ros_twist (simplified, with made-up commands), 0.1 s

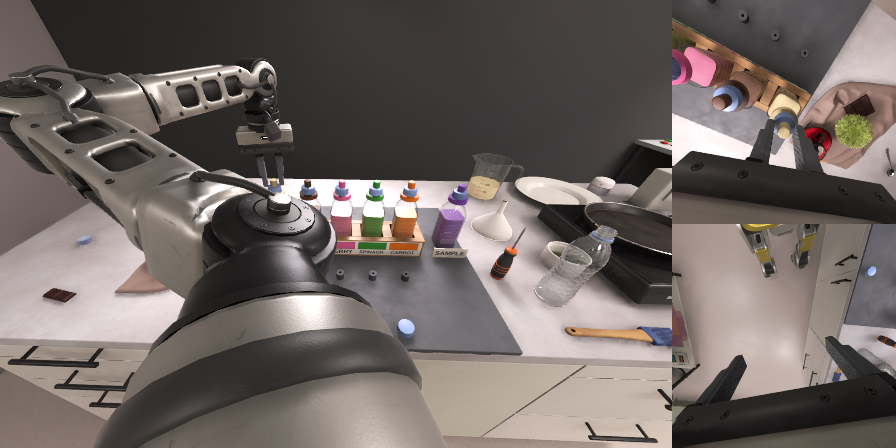R 340 -72 381, 0 0 -100, 0 100 0, 110. L 63 617 212, 0 0 -100, -100 6 0, 26. Base. Head 74 37. Camera 64 83 463, 22 77 -60, 96 -28 0

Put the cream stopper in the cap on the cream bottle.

right_twist: {linear: {x: 0.000, y: 0.000, z: 0.000}, angular: {x: 0.00, y: 0.00, z: 0.00}}
right_gripper: {position: 0.110}
left_twist: {linear: {x: 0.000, y: 0.000, z: 0.000}, angular: {x: 0.00, y: 0.00, z: 0.00}}
left_gripper: {position: 0.050}
cmd_vel: {linear: {x: 0.000, y: 0.000}, angular: {z: 0.00}}
head: {pan: 0.00, tilt: 0.00}
